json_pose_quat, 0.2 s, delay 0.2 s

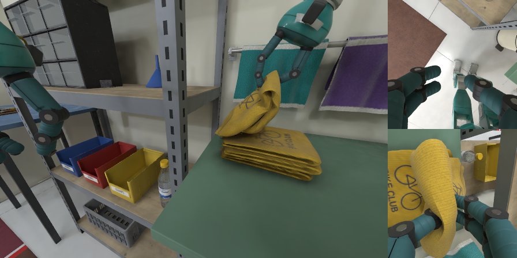R 534 -187 1063, 22 37 -90, 40 81 43, 0, tips 0 -11 146, 12 6 147, -12 6 148. L 363 219 987, 0 0 -100, 14 -99 0, 29, tips 0 24 145, 12 -23 146, -12 -23 146. Base. Head -2 22. Camera 201 -3 1075, 93 -3 -37, -3 -100 0
{"right": {"position": [0.534, -0.187, 1.063], "rotation": [0.065, 0.226, 0.948, 0.213], "gripper": 0.000, "thumb": [0.000, -0.011, 0.146], "index": [0.012, 0.006, 0.147], "middle": [-0.012, 0.006, 0.148]}, "left": {"position": [0.363, 0.219, 0.987], "rotation": [0.002, -0.998, -0.069, -0.002], "gripper": 0.029, "thumb": [0.000, 0.024, 0.145], "index": [0.012, -0.023, 0.146], "middle": [-0.012, -0.023, 0.146]}, "base": [0.000, 0.000, 0.000], "head": [-0.033, 0.383]}

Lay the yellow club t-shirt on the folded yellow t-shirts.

{"right": {"position": [0.523, -0.208, 1.046], "rotation": [0.068, 0.223, 0.936, 0.263], "thumb": [0.000, 0.013, 0.133], "index": [0.012, -0.014, 0.137], "middle": [-0.012, -0.014, 0.137]}, "left": {"position": [0.363, 0.220, 0.987], "gripper": 0.030, "thumb": [0.000, 0.025, 0.145]}}
